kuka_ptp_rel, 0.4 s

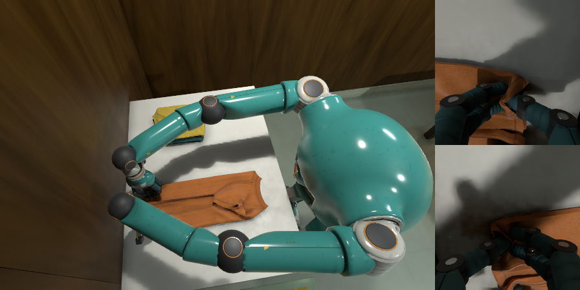R joints 118 29 -73 38 -85 91 35, 669 -63 798, -7 9 -99, -100 1 7, 0, tips 0 -6 141, 12 9 144, -12 9 144. L joints 120 25 -76 34 -83 90 33, 666 39 798, -7 -8 -99, 100 -3 -7, 0, tips 0 6 141, 12 -8 144, -12 -8 144. Torso joints 331. Base. Camera 451 292 1660, -5 -52 -85, -99 13 -2

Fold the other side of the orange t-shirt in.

R: PTP_REL {A1 -0.59, A2 1.77, A3 0.09, A4 4.17, A5 0.05, A6 -0.24, A7 2.30}
R: SET_thumb({thumb_x 0.0, thumb_y 9.1, thumb_z -4.6})
R: SET_index({index_x 0.0, index_y -8.2, index_z -2.4})
R: SET_middle({middle_x 0.0, middle_y -7.7, middle_z -3.8})
L: PTP_REL {A1 -0.42, A2 1.85, A3 0.06, A4 4.28, A5 0.03, A6 -0.28, A7 2.37}
L: SET_thumb({thumb_x 0.0, thumb_y -12.3, thumb_z -6.7})
L: SET_index({index_x 0.0, index_y 10.2, index_z -4.2})
L: SET_middle({middle_x 0.0, middle_y 10.9, middle_z -5.2})
